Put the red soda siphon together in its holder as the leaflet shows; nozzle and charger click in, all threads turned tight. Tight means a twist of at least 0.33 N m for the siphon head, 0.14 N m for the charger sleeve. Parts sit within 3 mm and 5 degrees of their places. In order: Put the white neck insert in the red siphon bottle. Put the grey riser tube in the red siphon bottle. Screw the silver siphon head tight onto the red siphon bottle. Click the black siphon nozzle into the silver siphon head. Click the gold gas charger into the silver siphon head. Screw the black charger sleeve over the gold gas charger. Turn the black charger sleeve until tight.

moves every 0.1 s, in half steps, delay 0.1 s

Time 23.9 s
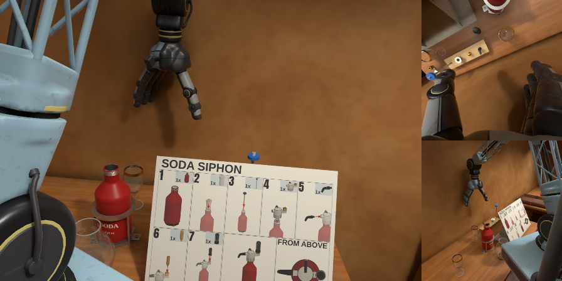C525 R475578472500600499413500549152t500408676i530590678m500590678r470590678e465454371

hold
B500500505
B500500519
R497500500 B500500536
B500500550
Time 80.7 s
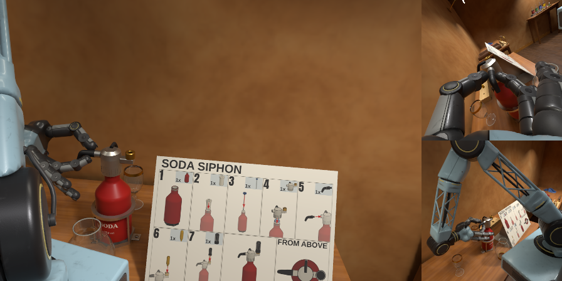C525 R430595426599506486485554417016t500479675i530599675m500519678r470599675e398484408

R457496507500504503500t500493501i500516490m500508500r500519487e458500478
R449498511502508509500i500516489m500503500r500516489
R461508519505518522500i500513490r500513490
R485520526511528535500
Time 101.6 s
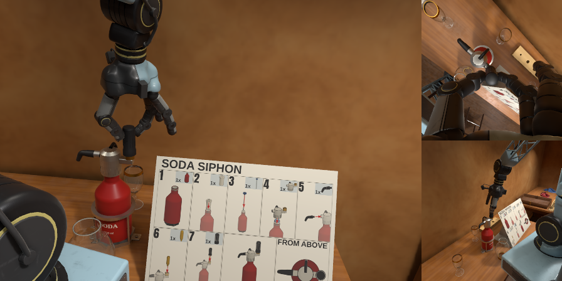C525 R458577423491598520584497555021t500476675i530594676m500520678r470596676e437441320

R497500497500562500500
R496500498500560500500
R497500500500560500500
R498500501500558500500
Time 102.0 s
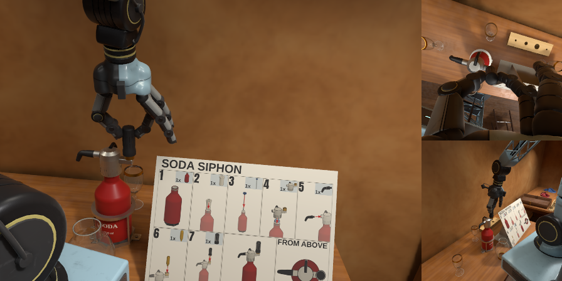C525 R458577422502598522600496507021t500476675i530594676m500520678r470596676e433441317

R497500500500558500500
R496500501500560500500
R498502501500560500500
R498502501501560502500
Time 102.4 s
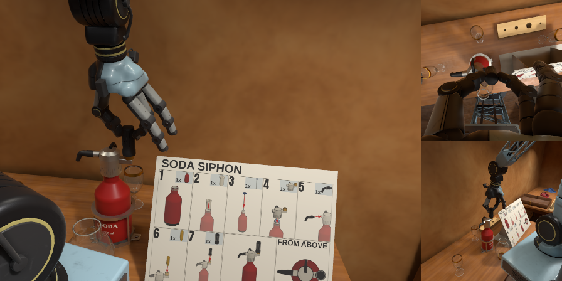C525 R458577423510598519595496469021t500476675i530594676m500520678r470596676e432441317

R497502500501560502500
R497502500500560500500
R498502501500560500500t500514495m500478491r500499500
R497502503500558500500t500506498m500490497
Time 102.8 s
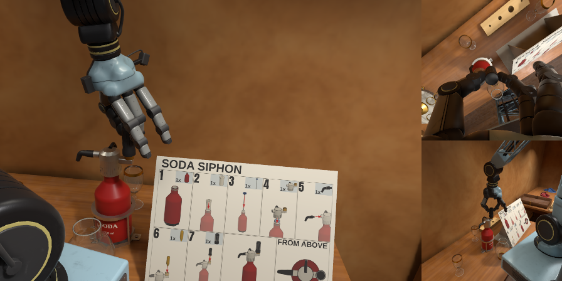C525 R458578423518598513573496431021t500476675i530594676m500520678r470596676e431441320

R498502501500552500500t500499500m500500501r500501500
R498502501498534501500m500501500r500501500
Rt500499500
R500500500500502500500t500499500m500500499
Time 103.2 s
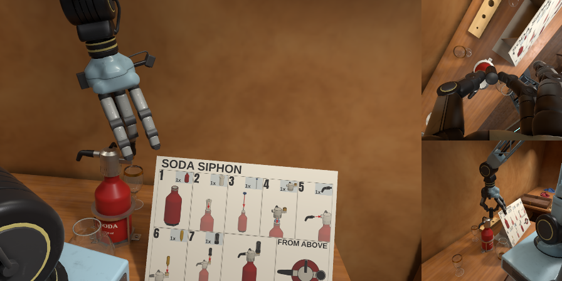C525 R457578423521598507548496412024t500475675i530594676m500522679r470596676e433441325

Rt500498500m500501499
Rt500494500i500507497m500506500r500506497
R500500500500496500500t500493500i500517491m500507500r500515491
R500498500501480502500t500495500i500523486m500505500r500521487
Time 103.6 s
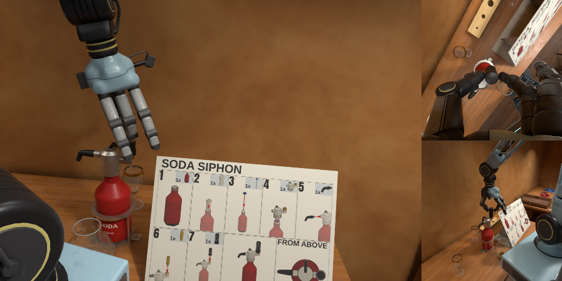C525 R457578423521598507549496413033t500470676i530601674m500527678r470601674e433441325

R502496499500460503500t500499500i500520486r500520486
R503496497498446501500i500513490r500514489
R502500499498440501500i500508493r500508493
R502500499498438501500i500505496r500505496
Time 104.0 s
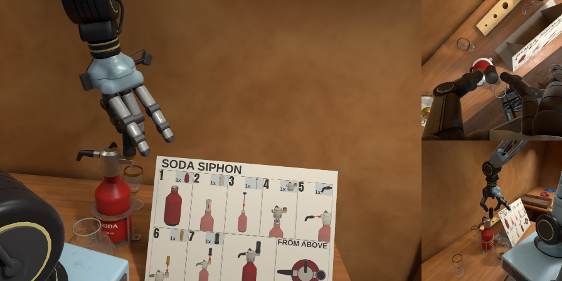C525 R458577423517598512573496431037t500468676i530620660m500529678r470620660e432441322

R503498500498438501500
R504498499496438501500
R503500500496438501500
R503500500497438500500
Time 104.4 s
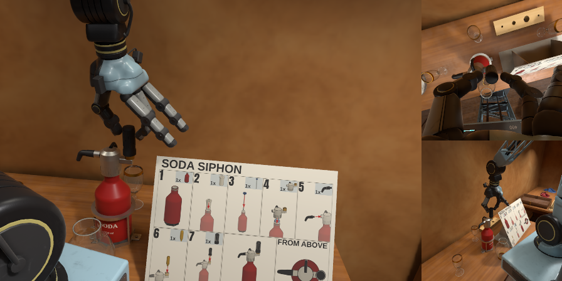C525 R458577423509598516596496471037t500469676i530624657m500529678r470625657e432441319

R502500499497438500500
R502500499497436500500
R503500500497434500500
R503500500497434500500
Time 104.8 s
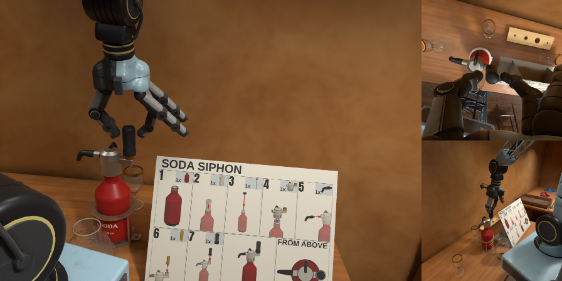C525 R458577423501599516598496517037t500469676i530624657m500529678r470624657e434441320

R501500502496432498500
R501500502496430498500
R501500502496426498500
R503500500497424497500
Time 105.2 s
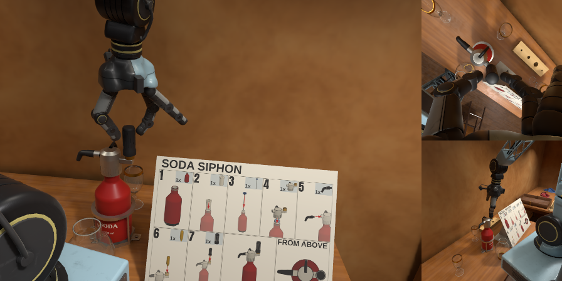C525 R458577423494599513577497563037t500469676i530624657m500529678r470624657e437441322

R501500502497420497500
R501500502496418495500
R501500502498416494500
R501500502499414496500
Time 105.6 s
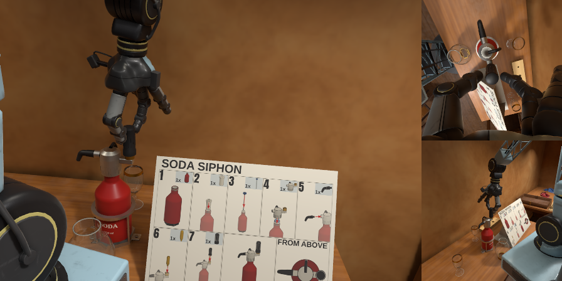C525 R458577423491599506528497596037t500469676i530624657m500529678r470624657e440441327

R498500501499414496500
R500502503501414494500
R498500501501414494500
R499500498501414494500
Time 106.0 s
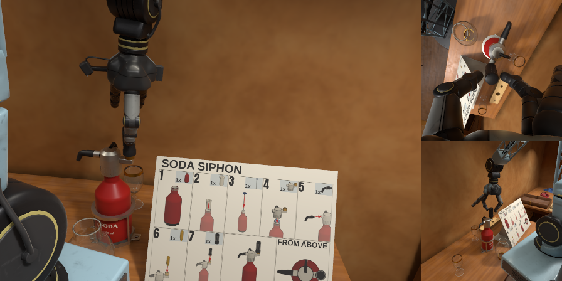C525 R458577423493600500458497591037t500469676i530624657m500529678r470624657e441441331

R500500500501414494500
R498500501502416496500
R498500501503416497500
R500500500505414496500
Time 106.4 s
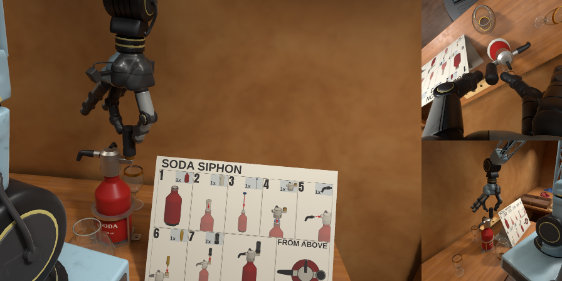C525 R458577423495600498417497555037t500469676i530624657m500529678r470624657e441441332

R500500500505414496500
R499500498503414497500
R499500498503422497500t500503500m500497500
R500500500504436499500t500504500m500495500
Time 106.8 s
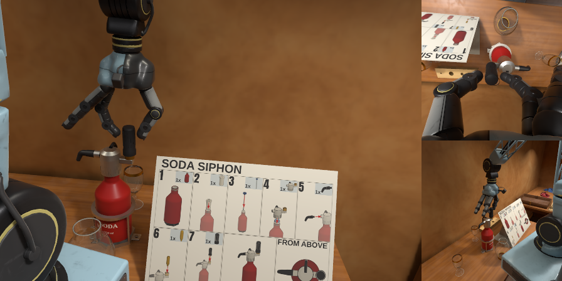C525 R458577423498600499400498495037t500469676i530624657m500529678r470624657e441441331

R502500499503458500500t500504500
R502500499500480500500t500504500m500495500
Rt500504500m500495500
Rt500504500m500495500
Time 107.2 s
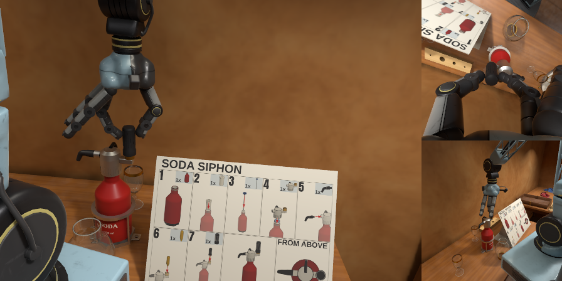C525 R458577423498600500405498468027t500473675i530624657m500524678r470624657e441441330

Rt500499500m500499500
R500500500500512500500t500506498i500497502m500490496r500498501
R500500500500532500500t500512496i500493506m500480492r500495504
R500500500500552500500t500517494i500493506m500474489r500493506
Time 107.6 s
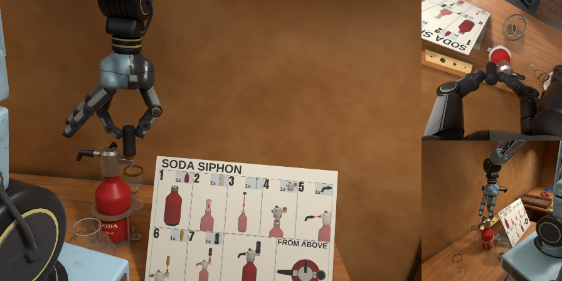C525 R458577423498600500403498474024t500474675i530622659m500522678r470623659e441441330

R501498502501568502500i500492506m500476490r500492506
R501498502501578502500t500516494i500492506m500475490r500492506
R500498500500582500500t500516494i500492506r500492506
R500498500500582500500i500492505r500492505
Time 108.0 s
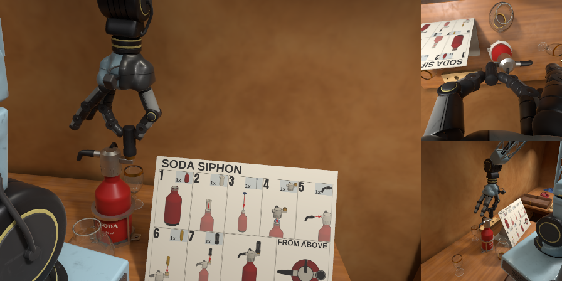C525 R458577423498600501403498525022t500476675i530613666m500521677r470614666e441441330

R500498500501582502500i500492505r500492505
R500498500501582502500i500492505r500492505
R500498500498582501500i500492505r500492505
R500498500498582501500r500492504
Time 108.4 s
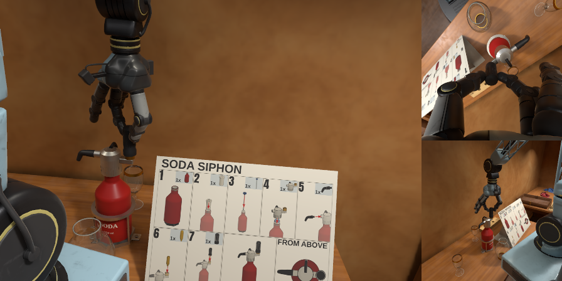C525 R458577423499600502435498576022t500476675i530604672m500521678r470605672e440441329

R501498502501580502500
R500498500501580502500
R500500500500582500500r500496501
R501500502500582500500
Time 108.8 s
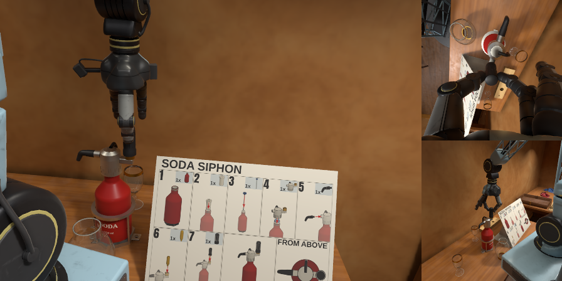C525 R458577423500600502497498600021t500476675i530599675m500521678r470597675e440441329

R502498499500582500500
R502498499501582502500
R500500500501582502500
R500498500501582502500
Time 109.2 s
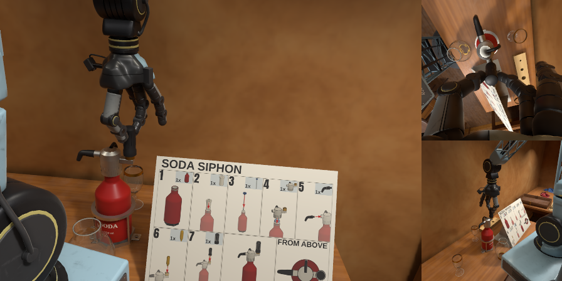C525 R458577423501600502554498584021t500476675i530599675m500521678r470594676e440441329

R500498500498582501500
R500500500498580501500
R500500500501580502500
R502498499501582502500
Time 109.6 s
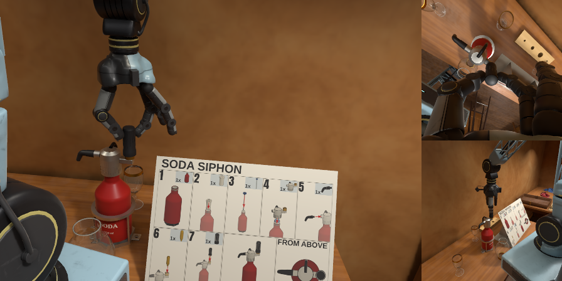C525 R458578424501600500589499546021t500476675i530599675m500521678r470594676e440441330

R502498499500582500500
R500500500500582500500
R500500500500582500500
R502498499501582502500
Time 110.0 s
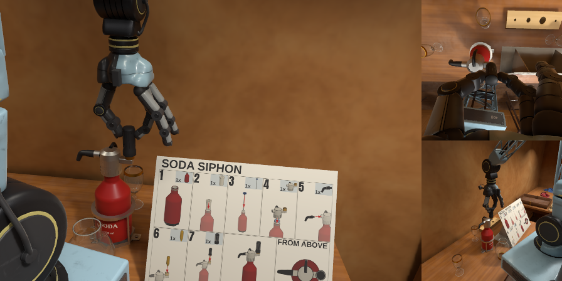C525 R458578423502600500598498479021t500476675i530599675m500521678r470594676e440441330

R500500500501582502500
R499500498501582502500
R500498500498580501500
R500498500498574501500t500508497m500487495
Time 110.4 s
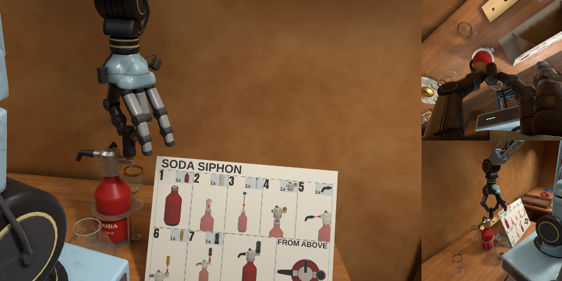C525 R458578423501600499574499432021t500476675i530599675m500521678r470594676e440441330

R500500500500562500500t500501500m500499500
R499498498501542502500t500499500m500501500
Rt500499500
R500500500500504500500t500499500
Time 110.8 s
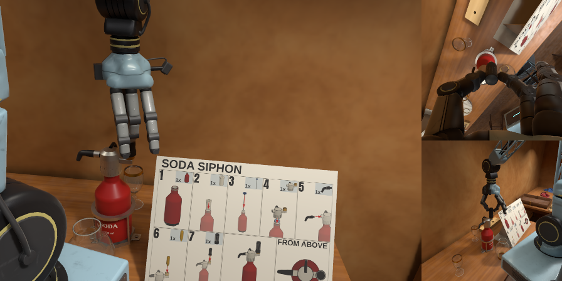C525 R458577423500600499542499409025t500474676i530599675m500523678r470594676e441441331

Rt500499500i500502499m500501500r500502499
Rt500495500i500505497m500505500r500506498
Rt500494500i500513492m500507500r500517491
R502500499500498500500t500496500i500514491m500505500r500520489
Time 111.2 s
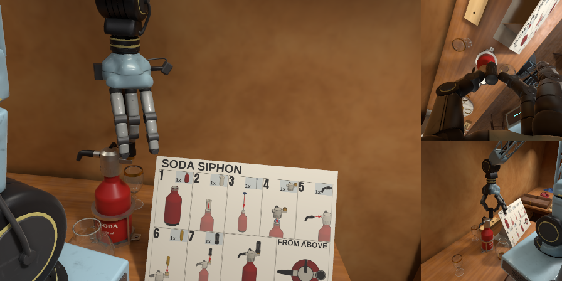C525 R458577423501600499542499409030t500472676i530602674m500525678r470598674e441441331

R500500500500484500500t500499500i500514490m500502500r500519488
R500500500500464500500i500512491r500514490
R500500500500442500500i500511491r500509493
R500500500500426500500r500506495
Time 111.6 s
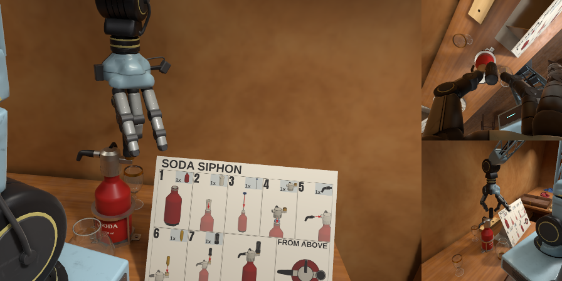C525 R458578423501600499563499422036t500469676i530620661m500529678r470621660e440441331

R500500500500420500500
R500500500502418499500
R502500499502418499500i500501499
R502498499499420498500
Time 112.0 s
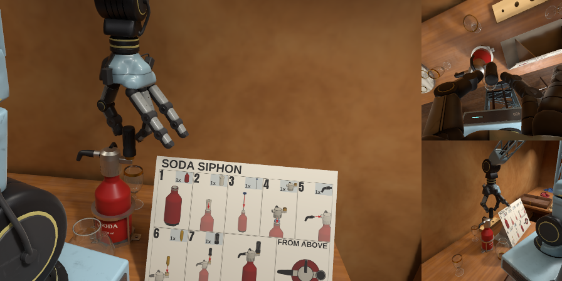C525 R458578423501600500594499465036t500469676i530624657m500529678r470624657e440441330

R500498500499420498500
R500500500500418500500
R499500498500418500500
R500500500502418499500
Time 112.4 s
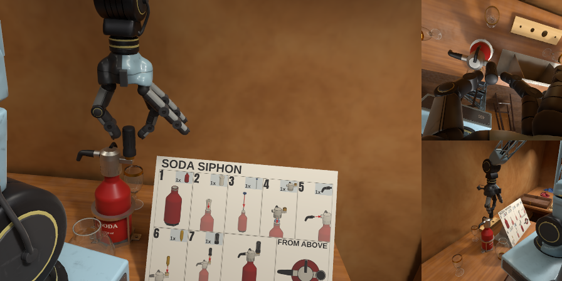C525 R458578423501600500597499524036t500469676i530625657m500529678r470624657e440441330

R500500500502420499500
R500500500500420500500
R502500499500418500500
R501500502499418498500
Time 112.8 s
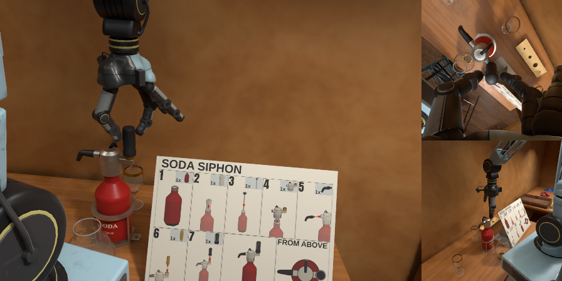C525 R458578423501600501567498575036t500469676i530625657m500529678r470624657e440441329

R500498500499420498500
R500500500500420500500
R502500499500418500500
R502500499502418499500
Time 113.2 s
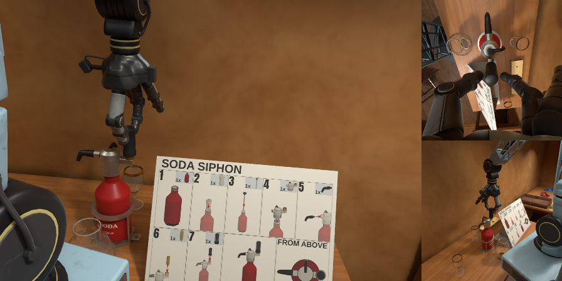C525 R458578423500600501505499600036t500469676i530625657m500529678r470624657e440441329

R500500500502418499500
R500500500500420500500
R500500500499420498500
R500500500499418498500
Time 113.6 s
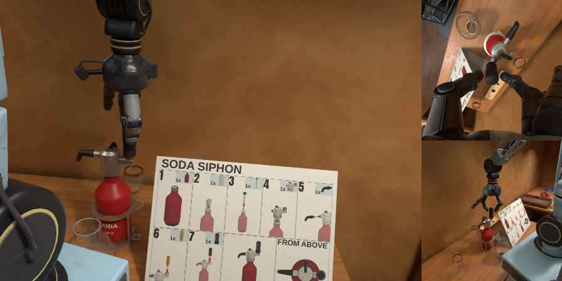C525 R458578423499600502454498589036t500469676i530625657m500529678r470624657e440441329

R500500500500418500500
R500500500500420500500
R501500502500420500500
R500498500502418499500
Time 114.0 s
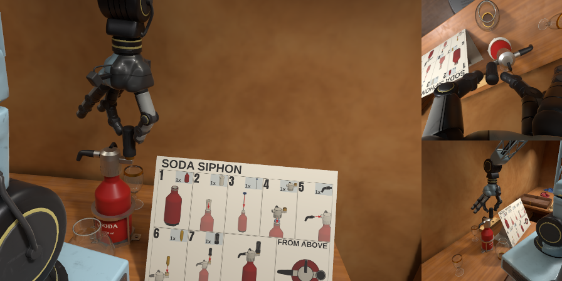C525 R458578423498600501412498547036t500469676i530625657m500529678r470624657e441441330

R500500500502418499500
R502500499499420498500m500499500
R501500502499430498500t500504500m500495500
R501500502500444500500t500505500
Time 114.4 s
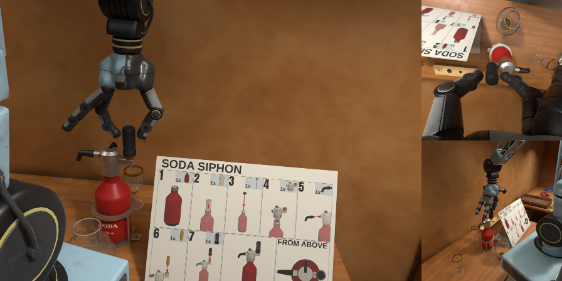C525 R458577423498600499401498489036t500469676i530625657m500528678r470624657e441441330

R499500498500466500500m500495500
Rt500505500m500495500
Rt500505500m500495500
Rm500499500
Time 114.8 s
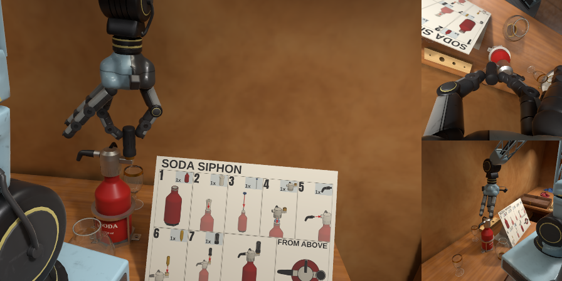C525 R458578423498600499405498469025t500475676i530625657m500523678r470624657e441441331

Rt500504499i500499501m500492498
R500500500500516500500t500510496i500493506m500482493r500496503
R500500500500536500500t500516493m500473488r500492506
R502500499501558502500i500492506r500492507
R502500499501574502500t500517494i500492506m500473489r500492506
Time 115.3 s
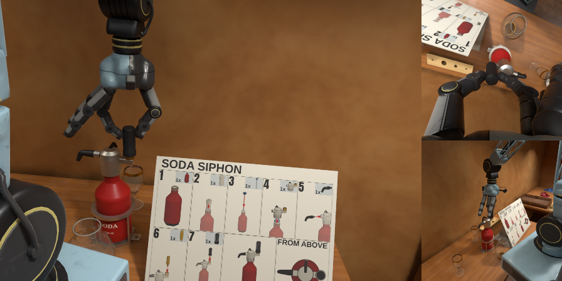C525 R458578423498600499402498481021t500477675i530620661m500521678r470620661e441441331

R500498500500580500500t500516494i500492506r500492506
R501498502500582500500i500492505r500492506
R501498502501582502500i500492505r500492505
R502498499501582502500i500492505r500492505
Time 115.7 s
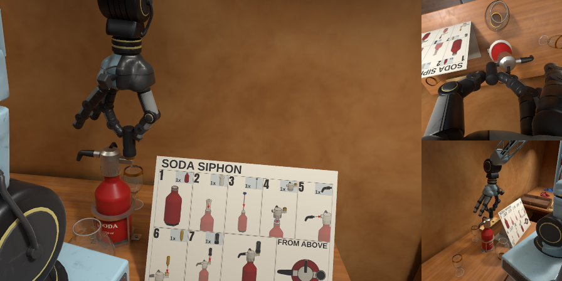C525 R458578423498600501407498537021t500477675i530611668m500521678r470611668e441441330

R502500499498582501500i500492505r500496502
R500500500498582501500i500492505r500495503
R500498500500580500500
R500498500501580502500
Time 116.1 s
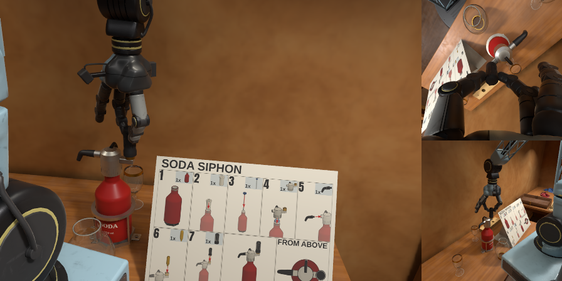C525 R458578423499600502451498587021t500477675i530600674m500521678r470603673e440441329

R500500500501582502500
R500500500500582500500
R500498500500582500500
R500498500501582502500
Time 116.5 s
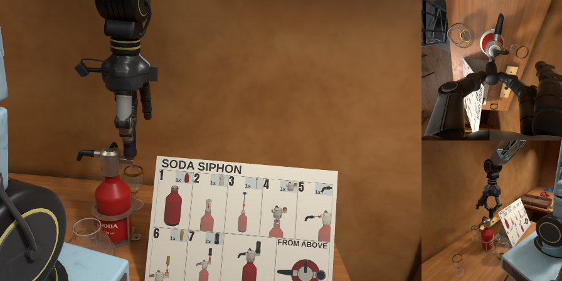C525 R458578423500600502501498600021t500477675i530598675m500521678r470601674e440441329

R500500500501582502500
R502500499500582503500
R500498500498582501500
R500498500500580500500
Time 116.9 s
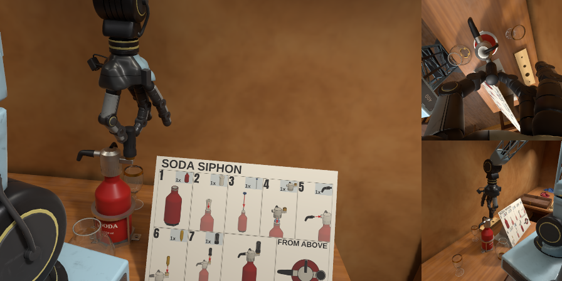C525 R458578423501600502558498581021t500477675i530598675m500521678r470601674e440441329

R500500500500580500500
R500500500501582502500
R500500500501582502500
R499498498500582500500
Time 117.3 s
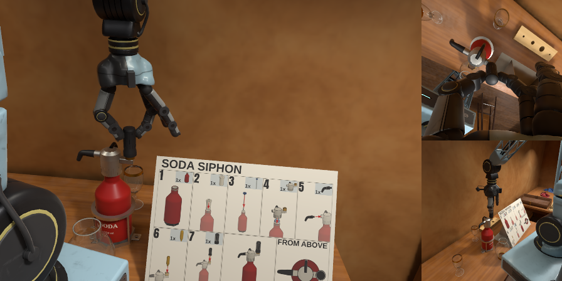C525 R458578423502600501594498534021t500477675i530598675m500521678r470601674e440441329

R500498500500582500500
R503500500501582502500
R502500499500582503500
R502498499500582503500
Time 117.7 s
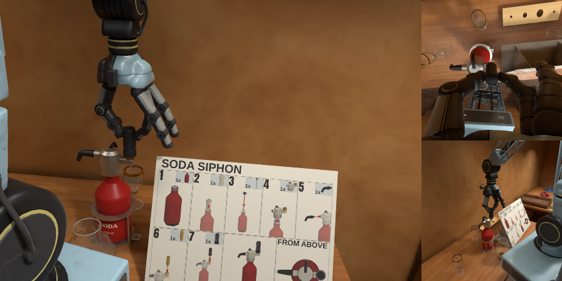C525 R458578423502600500595498467021t500477675i530598675m500521678r470601674e440441330

R500500500500580500500
R500500500500580500500t500514495m500477491
R500500500500570500500t500506498m500490497
R501500502501556502500t500499500m500500501
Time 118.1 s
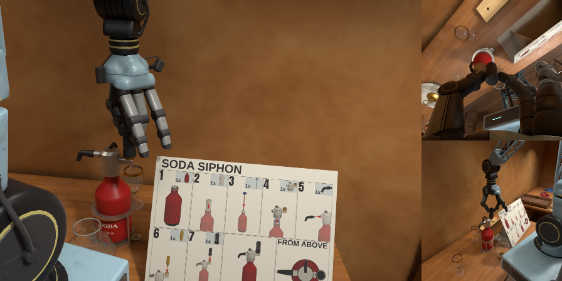C525 R458578423502600499560498420021t500477675i530598675m500521678r470601674e441441331

R500500500500534500500m500501500
R499500498500514500500
Rt500500499m500501499
Rt500498500m500502500
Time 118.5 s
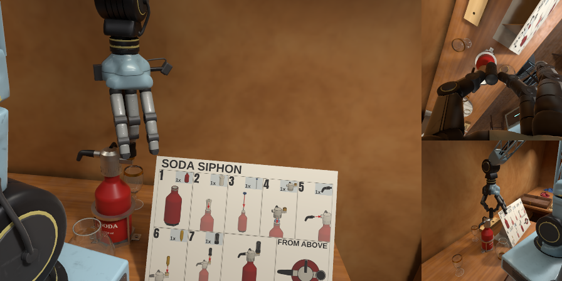C525 R458578423501600499542498409025t500475676i530598675m500523678r470601674e441441331

Rt500494500i500506497m500507500r500506497
R500500500500496500500t500493500i500515491m500506500r500513491
R500498500500480500500t500495500i500515491m500504500r500512492
R500498500500460500500t500499500i500513491r500508494
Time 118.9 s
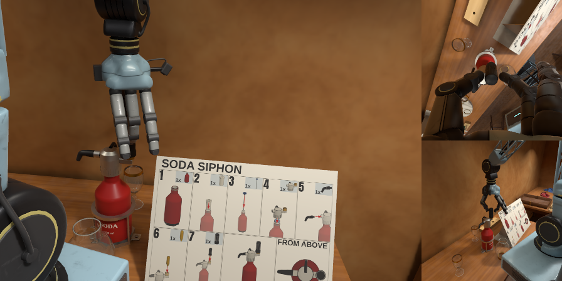C525 R458578423501600499543498410034t500470676i530604673m500528678r470607671e441441331

R500500500500438500500i500510492r500515488
R500500500500424500500
R502500499500420500500i500506495
R502500499500420500500r500508493
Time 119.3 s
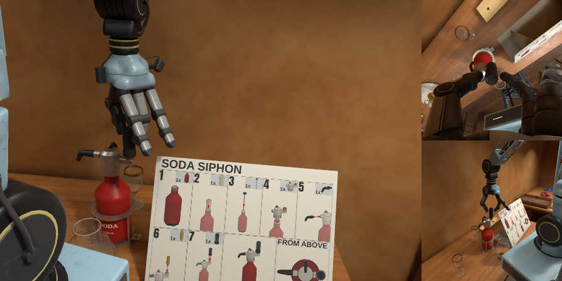C525 R458578423501600499576498435036t500469676i530615665m500529678r470618663e441441331

R500500500502418499500r500505496
R500498500502418499500i500505495
R500498500499418498500i500505496
R500500500499418498500
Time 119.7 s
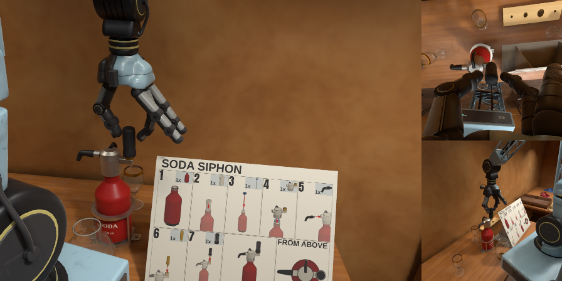C525 R458578423502600501599498489036t500469676i530617664m500529678r470624657e440441330

R500500500500418500500i500505496
R500500497500420500500i500505496
R502500499500420500500i500504496
R501500502500420500500
